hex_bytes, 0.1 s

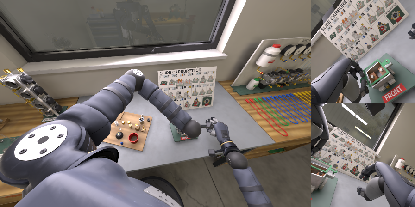R 318 559 326, -13 70 70, 8 -70 71, 23, tips 15 28 124, 23 65 125, 6 66 125, -10 41 66, -22 39 59. L 135 566 319, -7 100 6, 10 6 -99, 1, tips 18 -34 107, 19 -55 108, 6 -44 64, -10 -42 57, -22 -41 52. Base. Head 32 48. Camera 632, 0 74 67, 100 0 0

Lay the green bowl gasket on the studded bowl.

800800800800800800C3380080080080080080080080080080080080080080080080B80880F800800800FFF800800800800800800800800800800800800800800800800800800800800
